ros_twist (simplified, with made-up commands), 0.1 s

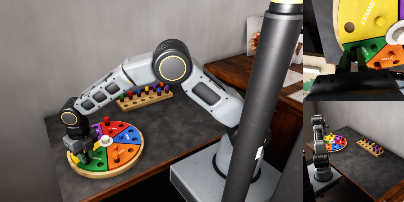R 344 443 64, -1 0 -100, 35 -94 -1, 19. Base. Camera -251 493 621, 74 -41 -53, -50 -87 -3

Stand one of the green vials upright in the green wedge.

twist: {linear: {x: -0.003, y: 0.001, z: -0.005}, angular: {x: -0.04, y: -0.08, z: 0.00}}
gripper: {position: 0.033}
cmd_vel: {linear: {x: 0.000, y: 0.000}, angular: {z: 0.00}}
